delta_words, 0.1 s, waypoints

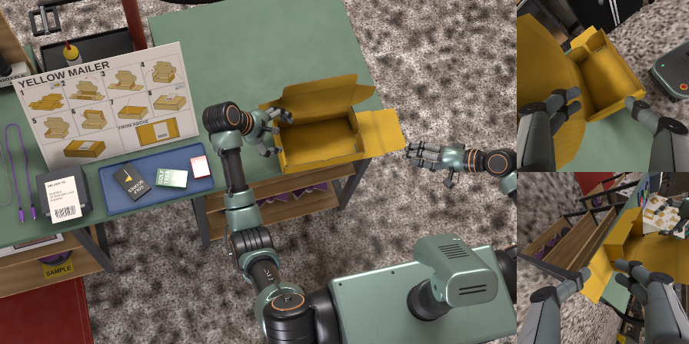R 472 1656 638, -79 56 26, -53 -83 17, 34, tips 0 -26 146, 12 25 147, -12 25 147. L 119 1609 681, 65 74 15, -24 39 -89, 63, tips 0 40 145, 12 -39 146, -12 -39 147. Base. Camera 2583, 3 94 34, 100 -4 0

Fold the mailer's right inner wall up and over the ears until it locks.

R right 0 tipaway 0 open 1t500500500i500500500m500500500 L right 6 away 3 tipnear 9 ccw 10 tipright 2 close 1t500500500i500500500m500500500 B500500500
